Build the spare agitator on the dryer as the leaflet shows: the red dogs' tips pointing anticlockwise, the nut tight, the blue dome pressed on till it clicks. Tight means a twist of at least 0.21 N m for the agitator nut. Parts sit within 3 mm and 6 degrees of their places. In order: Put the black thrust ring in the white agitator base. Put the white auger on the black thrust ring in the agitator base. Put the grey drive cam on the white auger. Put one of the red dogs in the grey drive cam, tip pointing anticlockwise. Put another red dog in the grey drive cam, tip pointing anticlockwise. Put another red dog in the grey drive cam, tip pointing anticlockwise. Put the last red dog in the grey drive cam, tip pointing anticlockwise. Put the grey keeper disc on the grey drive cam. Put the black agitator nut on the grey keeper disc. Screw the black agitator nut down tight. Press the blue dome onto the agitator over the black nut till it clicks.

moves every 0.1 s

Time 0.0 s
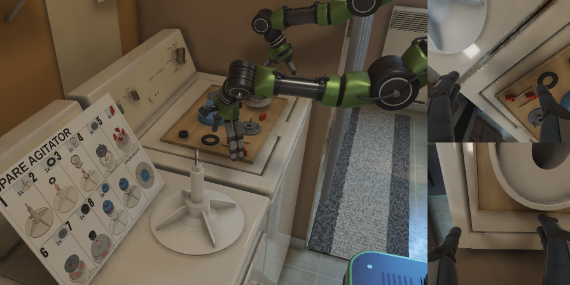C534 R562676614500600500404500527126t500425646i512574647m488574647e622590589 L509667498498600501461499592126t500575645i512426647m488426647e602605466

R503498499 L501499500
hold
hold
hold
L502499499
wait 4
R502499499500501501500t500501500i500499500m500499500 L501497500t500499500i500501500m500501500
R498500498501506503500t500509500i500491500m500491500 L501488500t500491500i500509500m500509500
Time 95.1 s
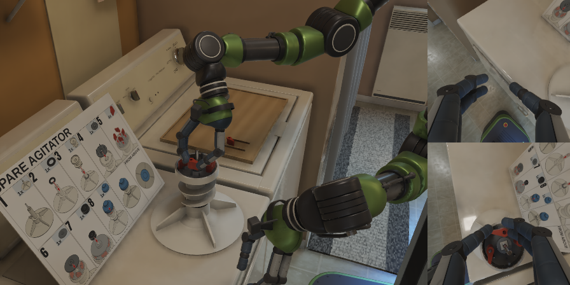C534 R488639436464588468415484551019t500481645i512513645m488521647e572587500 L516660376454587481462500592036t500527646i512474647m488474647e613628426

R501505501501503500500
R502505501
R502505501
R502505501
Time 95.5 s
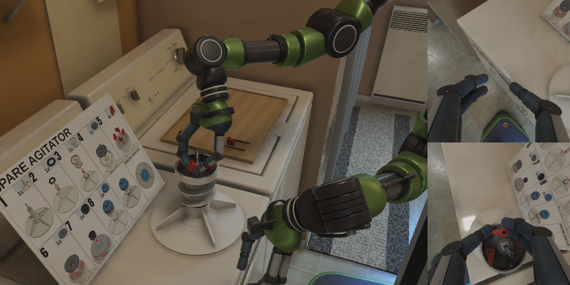C534 R488641437463588470417483553019t500481645i512513645m488521647e573588500 L516660376454587481462500592036t500527646i512474647m488474647e613628426

R502506501500499501500
R502506501
R502506501500499500500
R502505501500499500500
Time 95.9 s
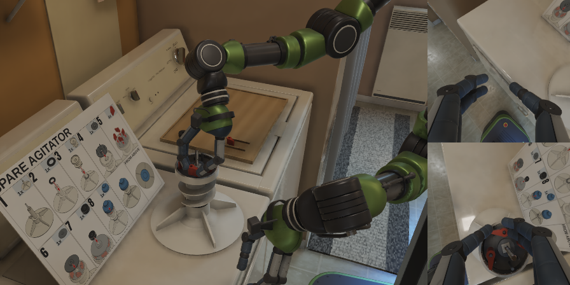C534 R488644437463588470416483552019t500481645i512513645m488521647e573588500 L516660376454587481462500592036t500527646i512474647m488474647e613628426

R502503501
R502502501
hold
hold
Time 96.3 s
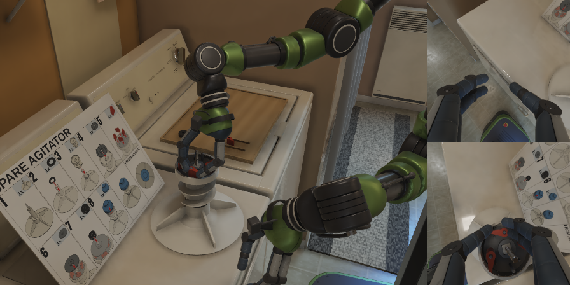C534 R488645436463588469416483551019t500481645i512513645m488521647e572588500 L516660376454587481462500592036t500527646i512474647m488474647e613628426

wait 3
R502499501
hold
hold
Rt500504499m500491497
Rt500501500m500497499
Rt500499500i500501500m500501500
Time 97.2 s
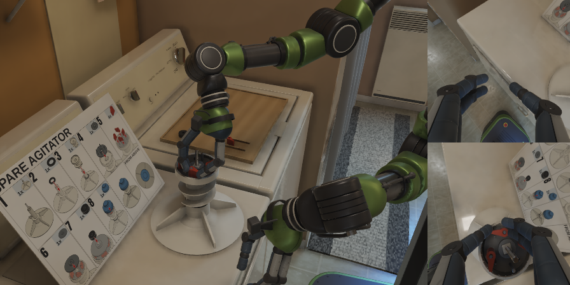C534 R488645437463588469416483551020t500481645i512513645m488522647e573588500 L516660376454587481462500592036t500527646i512474647m488474647e613628426

Rt500498500i500502500m500502500
Rt500496500i500504500m500503500
Rt500496500i500504500m500503500
R502499501
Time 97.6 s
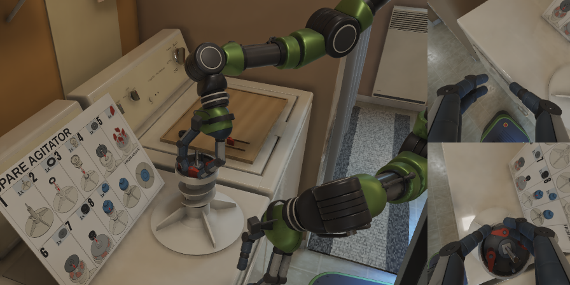C534 R488645437463588469416483552026t500478645i512517645m488525647e573588500 L516660376454587481462500592036t500527646i512474647m488474647e613628426

Rt500497500m500500499
Ri500503500m500499499
Ri500504501m500499500
Ri500505501
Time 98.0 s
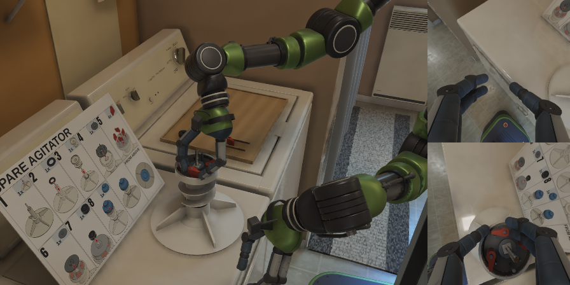C534 R488645437463588469416483551030t500476645i512520645m488525647e573588500 L516660376454587481462500592036t500527646i512474647m488474647e613628426

Ri500504501
Rt500499501i500503501m500499500
hold
hold
R502488501t500497500i500503501m500502500
